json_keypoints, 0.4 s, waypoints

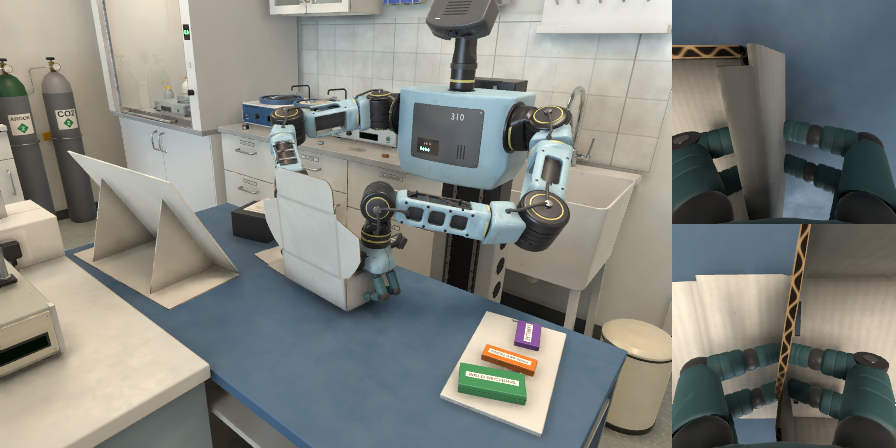R 470 -151 875, -13 1 -99, 12 99 0, 0, tips 19 -7 108, 19 6 107, -19 9 106, -19 -5 105. L 494 69 891, 0 -4 -100, 14 99 -4, 3, tips 19 5 106, 19 -14 106, -19 -14 107, -19 5 106. Base. Camera 1176 582 1407, -69 -62 -38, -67 74 1
{"right": {"points": [485.2, -152.4, 994.2, 468.8, -160.8, 875.2, 471.2, -140.9, 875.1], "thumb": [18.5, -7.4, 107.6], "index": [18.6, 6.2, 106.6], "middle": [-18.6, 9.0, 105.9], "ring": [-18.6, -5.2, 104.6]}, "left": {"points": [494.2, 74.6, 1010.7, 495.5, 80.7, 890.4, 492.4, 58.2, 891.3], "thumb": [18.5, 4.6, 105.8], "index": [18.6, -14.4, 106.4], "middle": [-18.6, -13.8, 106.7], "ring": [-18.6, 5.1, 106.3]}, "base": [0.0, 0.0, 0.000]}

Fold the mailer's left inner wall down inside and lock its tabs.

{"right": {"points": [485.5, -152.3, 992.7, 468.8, -160.7, 873.8, 471.2, -140.8, 873.7], "thumb": [18.5, -1.8, 103.5], "index": [18.6, -2.4, 100.0], "middle": [-18.6, 2.9, 102.1], "ring": [-18.6, -1.0, 102.3]}, "left": {"points": [494.3, 75.5, 994.1, 495.2, 79.8, 873.7, 492.5, 60.0, 874.7], "thumb": [18.5, -3.6, 99.4], "index": [18.6, -0.5, 95.3], "middle": [-18.6, 1.4, 95.0], "ring": [-18.6, -8.6, 94.4]}, "base": [0.0, -0.1, 0.000]}
